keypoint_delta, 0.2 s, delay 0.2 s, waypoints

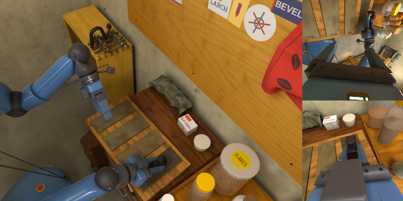R 46 878 363, 76 48 43, 50 -3 -86, 30. L -154 728 497, 33 79 -52, 43 -62 -66, 94. Camera 946, 2 79 61, 100 -2 0

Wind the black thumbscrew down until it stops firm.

R498512500519491476488494527 L500500501500500499500500500
